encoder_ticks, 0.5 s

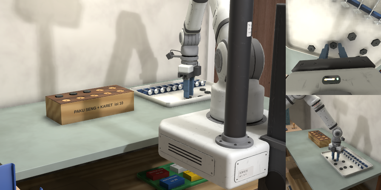R joints 28 45 97 0 38 -53, 560 -263 23, -1 0 -100, 43 -90 0, 31. Torso joints 574. Base. Camera -813 948 506, 78 -56 -26, -58 -81 0
2363,2565,3154,2045,2477,1446,31,574,0,0,2048

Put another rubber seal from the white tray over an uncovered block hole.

2364,2568,3161,2046,2462,1445,17,574,0,0,2048
